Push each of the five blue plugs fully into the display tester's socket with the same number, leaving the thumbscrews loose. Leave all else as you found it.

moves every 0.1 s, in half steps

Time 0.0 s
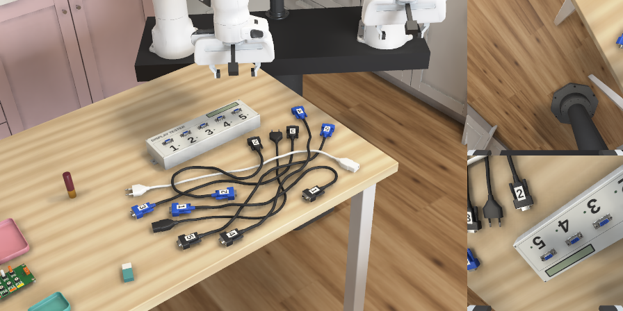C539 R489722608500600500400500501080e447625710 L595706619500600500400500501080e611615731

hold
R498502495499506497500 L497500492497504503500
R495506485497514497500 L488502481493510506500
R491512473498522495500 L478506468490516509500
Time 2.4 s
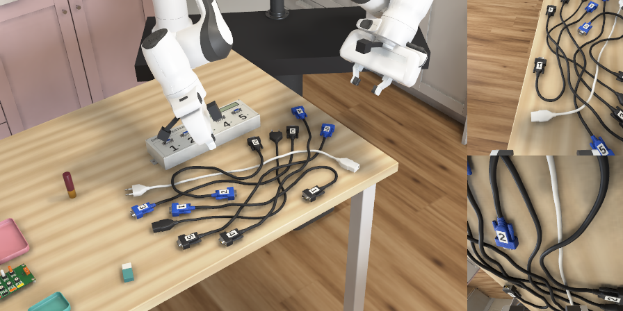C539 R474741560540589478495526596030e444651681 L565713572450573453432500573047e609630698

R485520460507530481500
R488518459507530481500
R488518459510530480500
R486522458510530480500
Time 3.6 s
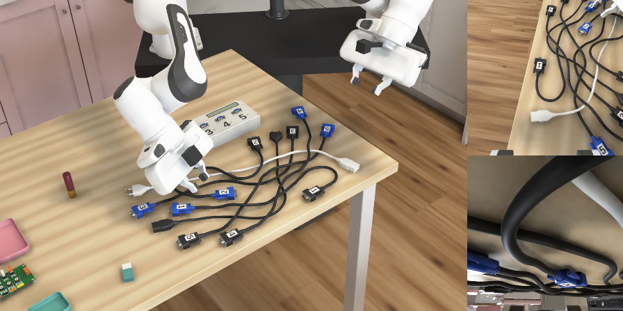C539 R467753539555578469550500587030e438680669 L565713572450573453432500573047e609630698

hold
R503502499
R506512496
R508524495
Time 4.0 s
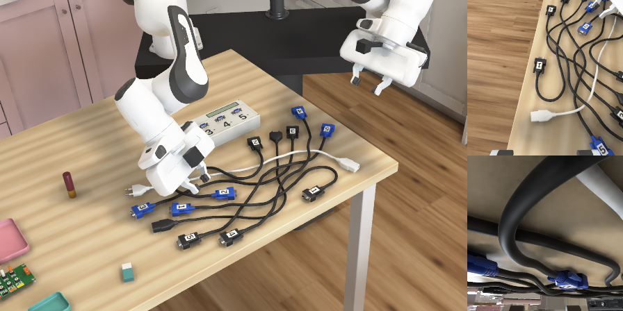C539 R468755539555578469549500587030e439682669 L565713572450573453432500573047e609630698

R507534492
R505532491
R504526495
R501518498
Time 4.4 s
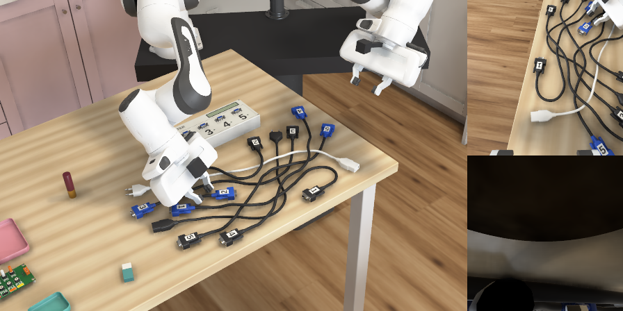C539 R469761538555578469549500587030e439690668 L565713572450573453432500573047e609630698

R500510500
hold
R500500500
R500500500500500500469
hold
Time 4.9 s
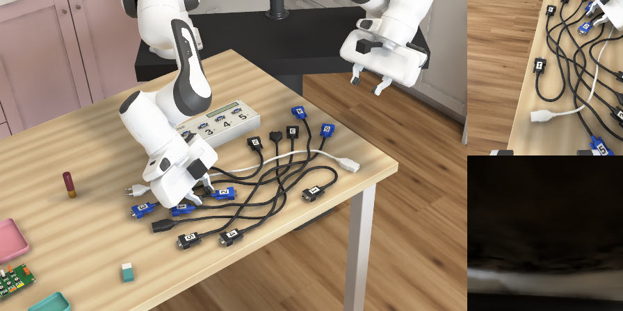C539 R469762538555578469549500587031e439691668 L565713572450573453432500573047e609630698

hold
hold
hold
hold
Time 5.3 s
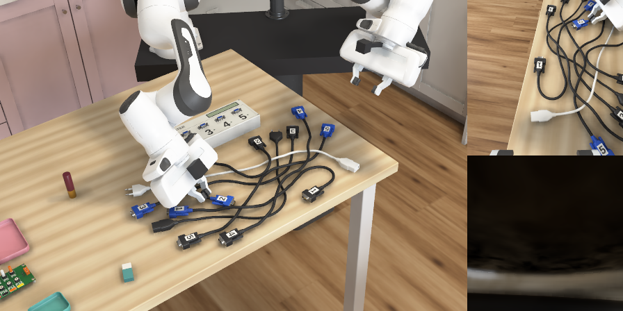C539 R469762538555578469549500587006e439691668 L565713572450573453432500573047e609630698

R499496497 L497500501499502502500
R497480497497500503500 L485500499495506502500
R492460499495498507500 L471502498490510505500
R492434510493492512500 L454506498484518509500
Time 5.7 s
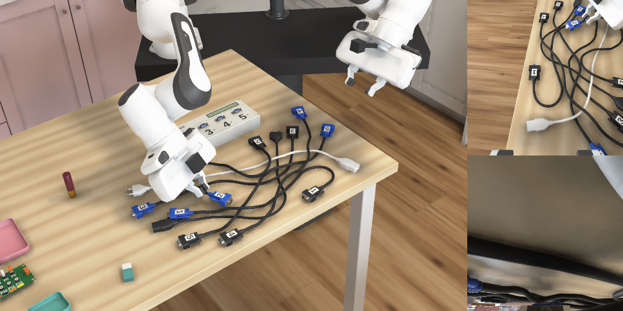C539 R468756538553579468548504588006e439687668 L561713572445569453437502577047e609631697

R494422521488488519500 L443506498479522511500
R499422532486486525500 L439508498477524510500
R502430539486484527500 L435506497475526510500
R506436541486484527500 L435508497476526512500
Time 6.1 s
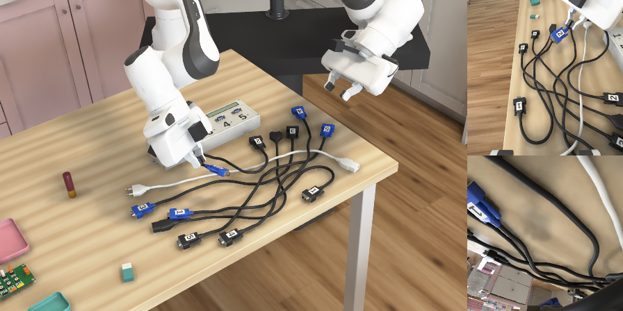C539 R467741544544582464537520591006e442664674 L548715572432557453450512586047e612636691

R507440543488486527500 L435508497478524513500
R509442544488486527500 L433506496477524510500
R511446545486484527500 L430508497477526510500
R515448546486484527500 L429508497476526512500
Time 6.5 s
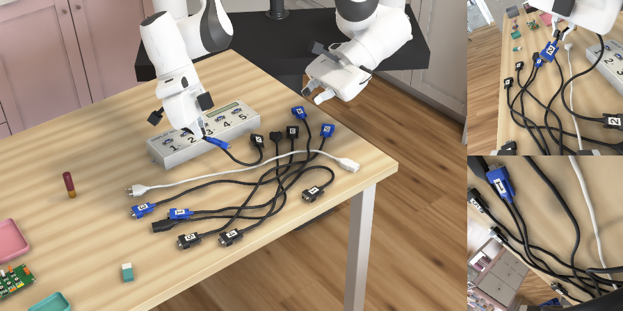C539 R469727555530585457519539590006e446647684 L531717571418541460468526591047e613643684

R518452549486486527500 L429510497476526512500
R523454552486486527500 L426510498478526513500
R526462550487486523500 L422510498478526513500
R529478543492490516500 L419514495477524510500
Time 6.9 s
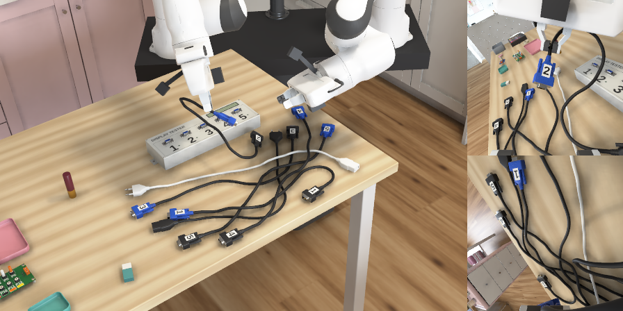C539 R475717566520584450501551586006e450636696 L514719570408527472484540590047e611654676

R525492531496496511500 L417514494479522509500
R518500515 L429512495486516508500
R507500505 L451510494492508505500
L474506496
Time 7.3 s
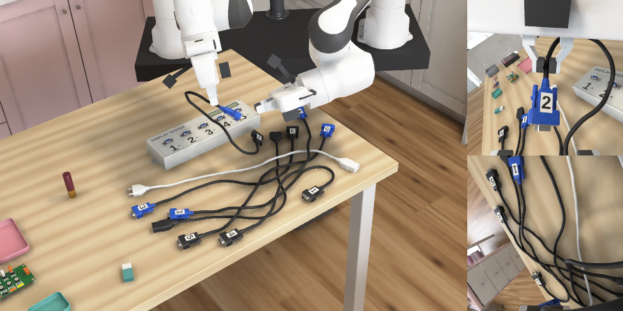C539 R477717569517585449499552586006e452633699 L500721568404520479491549587047e604666671

R500500500500498500500
hold
L500502500500500500500
hold
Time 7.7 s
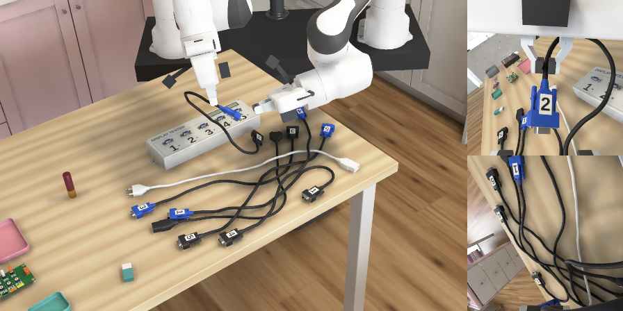C539 R477717569517585449498552586006e452633699 L500721569404520479491549587047e603667671

hold
L498500499496498500500
L496502499490498503500
L493504497487496506500
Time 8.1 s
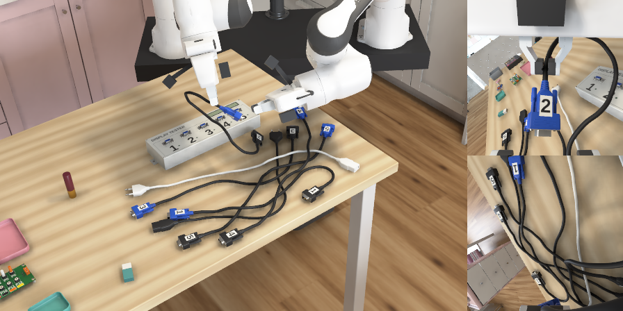C539 R477717569517585449498552586006e452633699 L499722568404518477489553584047e603667671

L491506496483496506500
L488504498479496505500
L489506496478494507500
L485506494478492509500
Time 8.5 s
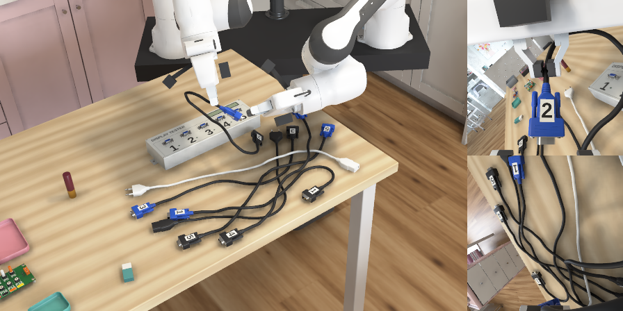C539 R477717569517585449498552586006e452633699 L497722568405510471484564575047e604672669

L481508495480494507500
L471504491488498504500
L466502489
L471502491499500502500
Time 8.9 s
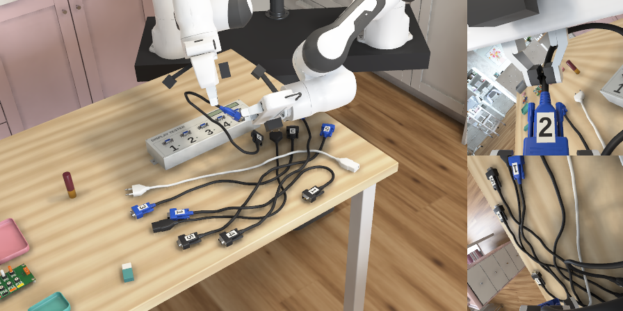C539 R477717569517585449498552586006e452633699 L491724566405504469480571568047e600678668

L481502495
L493500497500498500500
hold
L500500500
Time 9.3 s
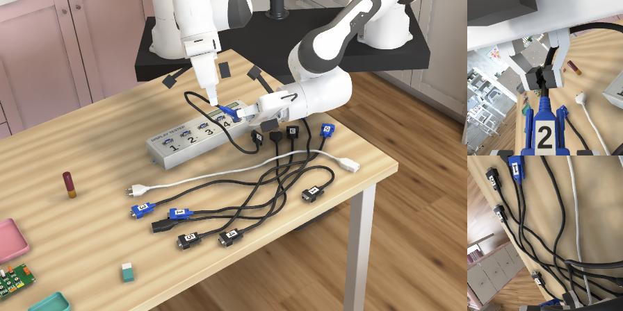C539 R477717569517584449498552586006e452633699 L489724565405503468479571568047e597680668

L500500500500500500460
L497500501500500500460
L500500500500500500460
hold
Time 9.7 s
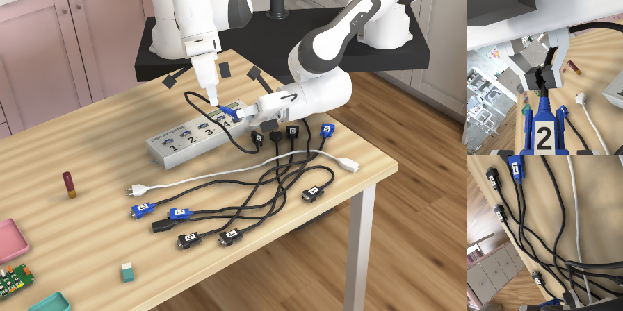C539 R477717569517585449498552586006e452633699 L489724565405503468479571568042e597680668

hold
L500500500500500500466
R500500500500500500513
hold
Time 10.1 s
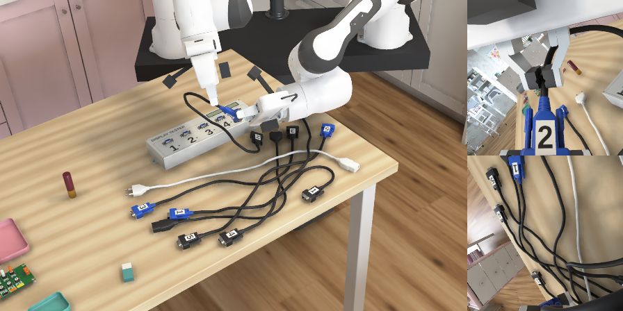C539 R477717569517584449498552586006e452633699 L489724565405503468479571568034e597680668

hold
hold
hold
hold
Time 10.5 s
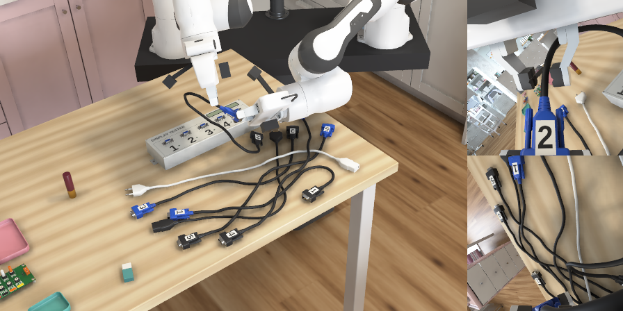C539 R477717569517585449498552586019e452633699 L489724565405503468479571568034e597680668

R499496502
R498480510500496500500
R497464518499488497500
R492458514497478497500
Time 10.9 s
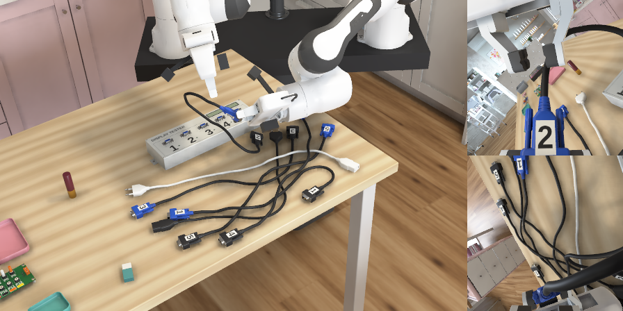C539 R477711571521584450493553585019e450631702 L489724565405503468479571568034e597680668

R487464501495470496500
R486472492491466495500 L498500499
R486476491489466496500
R487482489489466496500
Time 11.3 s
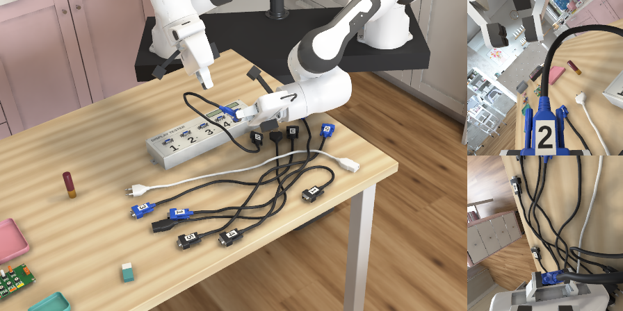C539 R474705570536579451473559576019e443629703 L488724565405503468479571568034e597680668

R487486489487466495500 L503500499502500501500
R487490489484468496500
R489492489484468496500 L500500500502502501500
R490492488482468496500 L499500502503502503500
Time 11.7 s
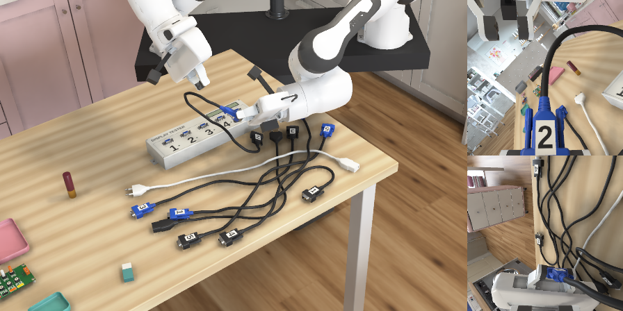C539 R472703567551572453457568559019e437630701 L489724565405503469480569569034e597680668

R488494487482470497500 L499500502503502503500
R491498490482470497500 L500500500504502501500
R491498490480470497500 L500500500504502501500
R488498491477472498500 L499500502503502503500
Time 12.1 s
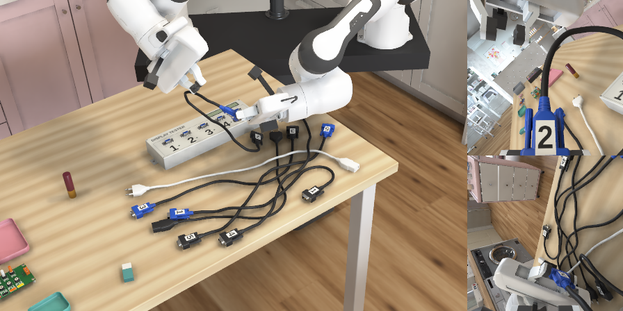C539 R469702565563564456447577536019e432632698 L488724565405502470479567571034e597680668

R492498493477474498500 L502500501505502504500
R492500493477474498500 L500500500506502502500
R490502492475474497500 L500500500506504502500
R492504493475474497500 L499500502505504504500
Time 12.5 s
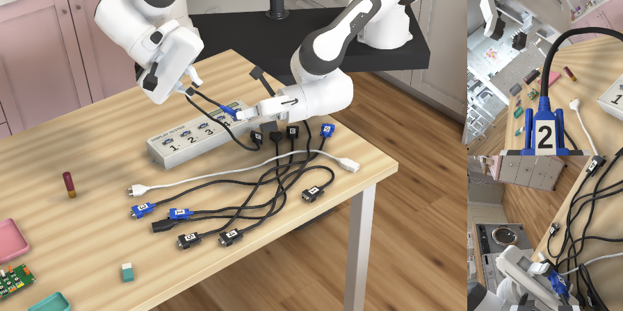C539 R468702563572555458443582508019e427634695 L489724565404502472480564574034e597681668

R496502494475474497528 L500500500507502505500
R494502493475476499500 L500500500507502505500
R494504493473476498500 L499500502505504504500
R496504494474476496500 L500500500507504505500
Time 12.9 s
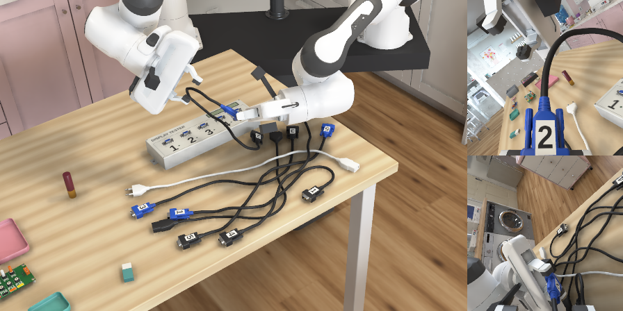C539 R467702562580547462444581483040e423638692 L489724566403500474479560577034e597681668

R495506496474478496500 L500500500507504505500
R494506498471480498500 L499500502507504505500
R496506499471478498500 L501500503507502505500
R497506497473478498500 L500502500506502502500
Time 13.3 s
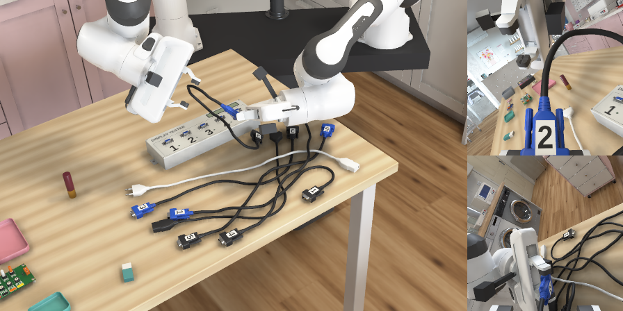C539 R466704561587537468452574453047e419642689 L489724566403498477479554581034e597682668

R497508497474480496500 L500502500507504503500
R498508499472480496500 L499500502507504505500
R498510499470480495500 L500500500505502504500
R500510500470480495500 L500500500505502504500
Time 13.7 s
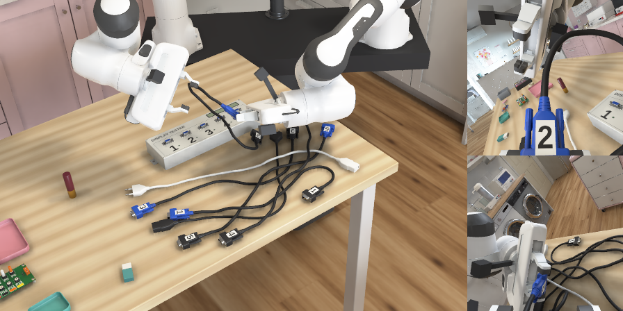C539 R466705561592529474461563433047e415648685 L488724566402497479480550584034e597683668

R500512500472482496500 L500500500505504504500
R499510502470482495500 L501500503505504504500
R501510503470482495500 L502500501505502504500
R501512503470484495500 L500500500506502502500
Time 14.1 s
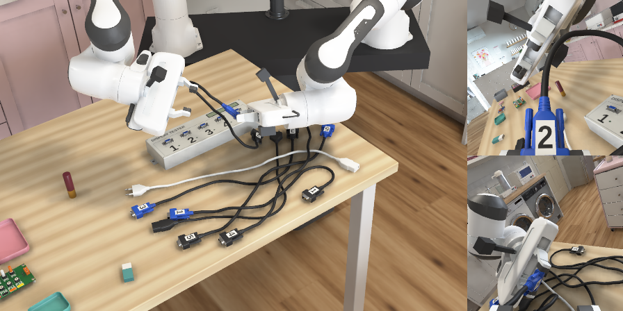C539 R466708561596520483476543413047e411654682 L489724566402495481481545587034e597684667

R502514501470484495500 L499500502506502502500
R503514503470482495500 L499500502503502503500
R503514503471482493500 L501500498503502503500
R505514504469484492500 L500500500504502501500
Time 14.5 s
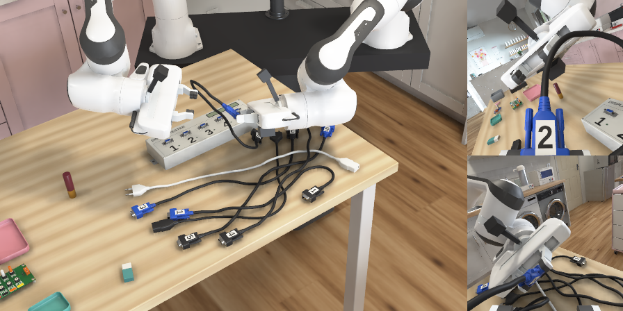C539 R467711562599513492490521403047e409662679 L488724566402494482481542589034e597685667

R507518505469484492500
R509518505469484491500 L500500500502500501500
R511518506471484491500
R511520506471484491500
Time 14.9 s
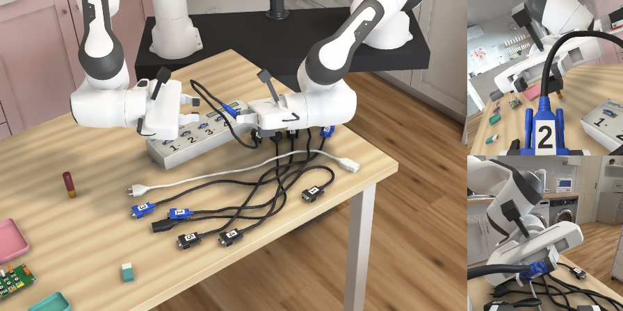C539 R469715563600507503503497400047e409671675 L488724566402494482481541589034e597685667

R513520505469484491500
R517526506470484489500
R523524507470484489500
R531528503471484487500
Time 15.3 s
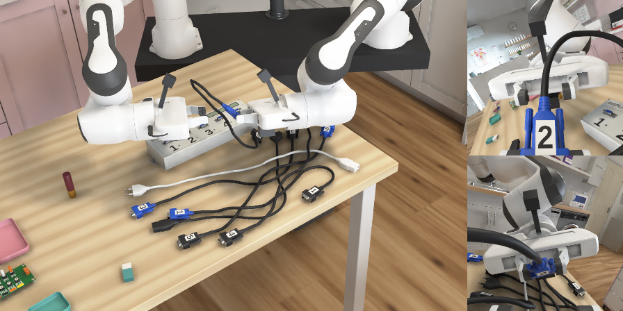C539 R472720564599501513513475404047e412682671 L488724566402494482481541589034e597685667

R538532501475486488500
R539532498482490491500
R536520494489494494500
R523514496 L500500500
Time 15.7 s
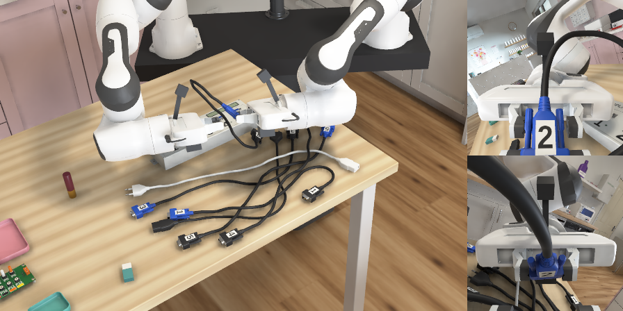C539 R481726564598498522519459411047e422698668 L488724566402494483481541589034e597685667

R509504499
hold
R501500498500500500500 L500500500
R500502500
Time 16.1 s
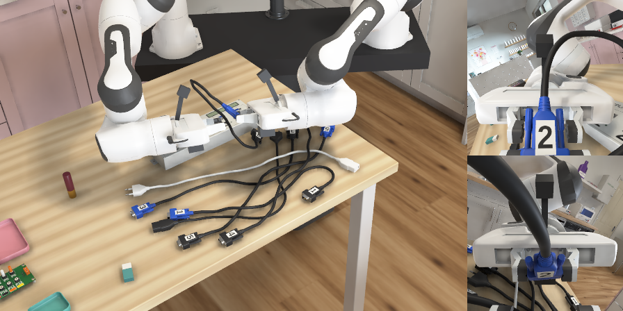C539 R481727564598497521519459411047e424700668 L488724566402494482481541589034e597685667

L500500500
hold
R501498498
R504492501497496501500
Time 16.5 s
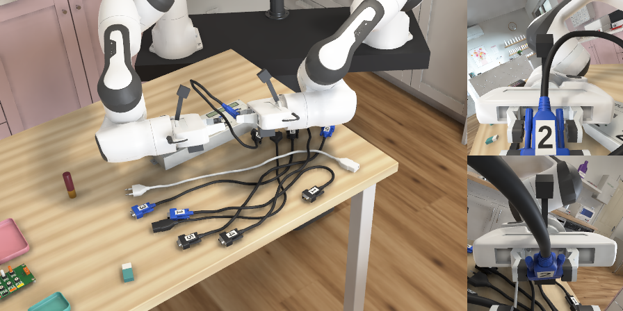C539 R481726564598497521518459411047e424700668 L488724566402494483481541589034e597685667

R511484506495492502500
R521478512495492502500
R525474518495496502500
R522476517497498501500
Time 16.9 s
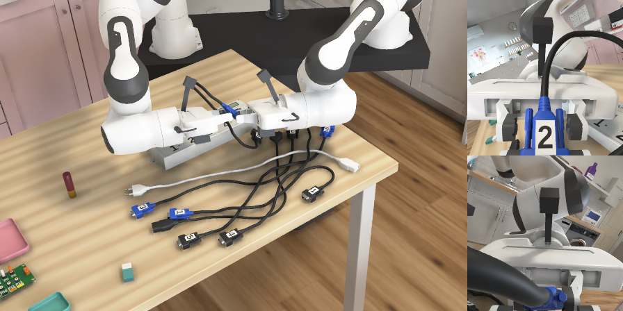C539 R486721567596500526524456414047e424695668 L488724566402494483481541589034e597685667

R515486512 L500500500
R507498505
R499496502
hold
